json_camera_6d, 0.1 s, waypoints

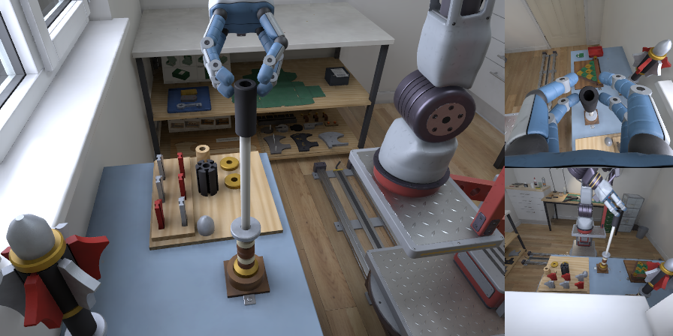R -10 -119 493, 6 97 -24, -100 5 -5, 30, tips 18 -23 147, 18 23 147, -18 23 146, -18 -23 147. Base. Camera 686, 1 -78 -63
{"arm": {"position": [-0.010, -0.119, 0.493], "rotation": [0.035, -0.237, -0.971, -0.998, 0.046, -0.047], "gripper": 0.030, "thumb": [0.018, -0.023, 0.147], "index": [0.018, 0.023, 0.147], "middle": [-0.018, 0.023, 0.146], "ring": [-0.018, -0.023, 0.147]}, "base": [0.000, 0.000, 0.000]}

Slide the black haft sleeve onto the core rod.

{"arm": {"position": [-0.011, -0.108, 0.503], "rotation": [0.036, -0.232, -0.972, -0.998, 0.038, -0.046], "gripper": 0.030, "thumb": [0.018, -0.022, 0.147], "index": [0.018, 0.023, 0.147], "middle": [-0.018, 0.022, 0.146], "ring": [-0.018, -0.022, 0.147]}, "base": [0.000, 0.001, 0.000]}
